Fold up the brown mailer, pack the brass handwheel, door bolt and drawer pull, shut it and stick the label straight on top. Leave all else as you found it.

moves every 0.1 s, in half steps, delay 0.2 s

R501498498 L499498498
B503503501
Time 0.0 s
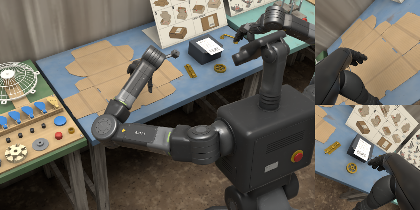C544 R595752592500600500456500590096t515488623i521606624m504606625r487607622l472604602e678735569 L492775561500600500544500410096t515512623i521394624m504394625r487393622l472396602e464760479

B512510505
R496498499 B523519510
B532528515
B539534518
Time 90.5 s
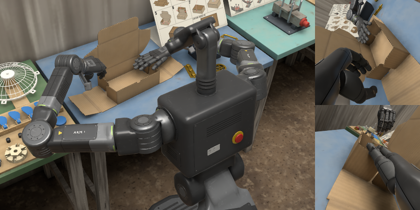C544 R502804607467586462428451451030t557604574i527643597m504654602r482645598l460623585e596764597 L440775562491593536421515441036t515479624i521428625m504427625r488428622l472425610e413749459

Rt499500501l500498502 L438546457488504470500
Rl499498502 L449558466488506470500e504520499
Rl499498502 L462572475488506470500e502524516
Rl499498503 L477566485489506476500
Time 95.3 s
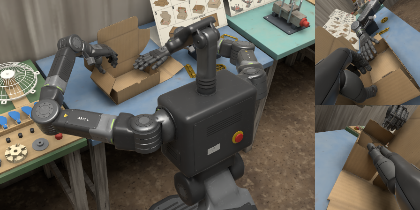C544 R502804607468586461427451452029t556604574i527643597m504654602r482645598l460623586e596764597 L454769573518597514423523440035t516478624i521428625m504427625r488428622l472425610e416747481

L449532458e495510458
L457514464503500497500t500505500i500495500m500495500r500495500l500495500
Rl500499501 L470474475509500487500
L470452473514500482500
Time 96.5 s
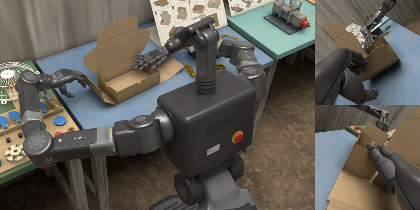C544 R502804606468586461427451452030t556604574i527643597m504654602r482645598l460623585e596765597 L427782552539587530431549446046t515483624i521423626m504422625r488423622l472420610e414756455

hold
Rl501499502
Rt499500501 L509498504503500497500
L525496516508500492500
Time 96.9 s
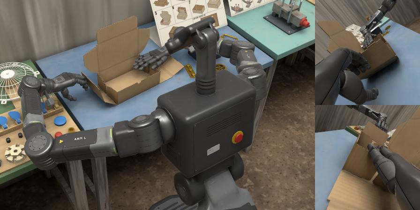C544 R502804607468586461427451452029t555604574i527643597m504654602r482645598l460623585e596765597 L427785553540587531432550447046t515483624i521423626m504422625r488423622l472420610e415759456

Rt498500501l500498502 L541490528508500490500
Rl499499502 L552474538
Rl499498502 L557468542
Rt497501501l499498503 L558472544e500494531
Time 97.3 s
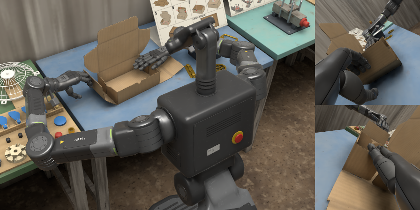C544 R502804606468586461427451451029t554604575i527643597m504654602r482645598l461623585e596765597 L433784557544583534435556449046t515483624i521423626m504423625r488423622l472420610e415761457

L560482546m499500500e501496535
Rt498500500l500498502 L561494548e502504539
Rt500500499 L558512544499500502500i500499500e505508540
Rt503499499l500497503 L550530538494500508500
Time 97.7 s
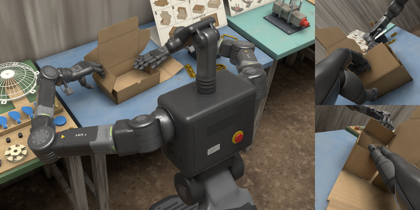C544 R502803606468586461428451451028t552605575i527643597m504654602r482645598l460624584e596764597 L446779566544583534435556449045t515483624i521424625m504423625r488423622l472420610e415760463

Rt504499500l499497503 L539536531488498516500
Rt501500500l499498501 L526536520482500524500i500499500m501499500
L516528512479500529500m501499501
Rt501500500 L510522508477500529500
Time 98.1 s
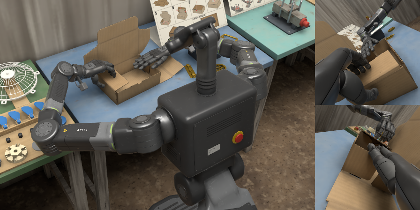C544 R502803607467586462428451451029t555604574i527643597m504654602r482645598l461622586e596764597 L455786573537588529431547445046t515484624i521423625m503423625r488423622l472420610e416761472

Rl499499500 L510518506475500530500
L510516506475500530500e503458541
Rt501499500l499499500 L508514506477500531500t499499500
Rt502499500l499499499 L507514504477500531500
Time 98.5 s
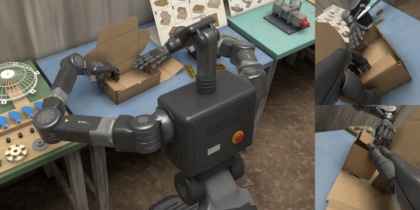C544 R502803607467586462428451451029t556604574i527643597m504654602r482645598l460622586e596764597 L456791575517598513423522440047t515484624i521422625m504422625r488423622l472420610e417755479

Rt501500500l499499499 L503512503480500524500t500499500i500505500r500505500l500503500
Rl499500498 L496508501
Rt499500500l498500497 L491506498t501495500i500502500m500502500l500505500
Rt500500501l498501497 L488506495t500492499i500502499
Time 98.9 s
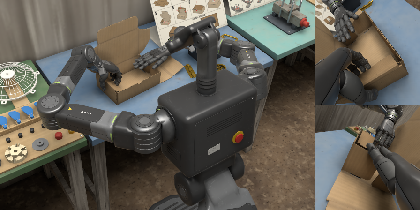C544 R502803607467586462428451451030t557603574i527643597m504654602r482645598l460623586e596764597 L456794575498600498421498438046t515484624i521424625m504422626r488425622l472422610e418747488

Rt499500501l499501496 L492504494502500499500t500492499i500503499m500503499r500502500l500503500
Rl500502496 L494502493t500494499i500504499m500503499r500503500l500503500
Rl501500499 L496502493502500499500i500504500m500503500r500501500
Rt499499502 L496502493r500502499
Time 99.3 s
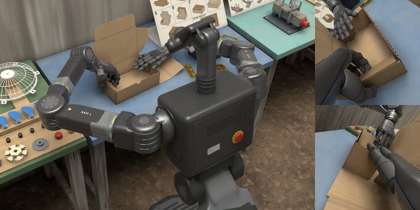C544 R502804607468586461427451452029t556604573i527643597m504654602r482645598l458625581e596764597 L455795575498600498421498438038t515477624i521425625m505424625r488427622l472427610e418748488

Rt501498502l501499502 L494502493501500498500i499504500m500503500r500503499l500501500
Rt501499502l501499502 L494502493t500497500r500501500l500502500
Rr500500499l501499503 L494504493i500504499m500503499
L494502493502500499500l500502500
